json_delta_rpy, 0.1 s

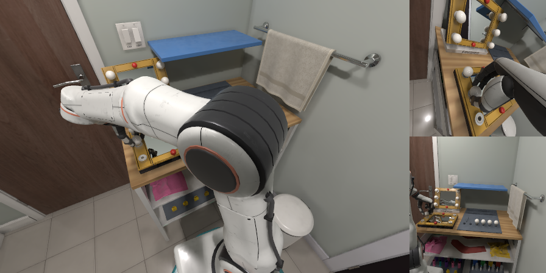R 571 238 88, 0 1 -100, 80 -59 0, 29, tips 22 41 176, 34 92 178, 8 91 178, -14 61 79, -31 60 72. Base. Head -20 45. Camera 17 130 584, 67 -24 -71, -34 -94 0

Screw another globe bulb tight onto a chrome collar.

{"arm": {"rotation": {"roll": 0.2, "pitch": 0.2, "yaw": -10.5}, "grip": 0.10}}
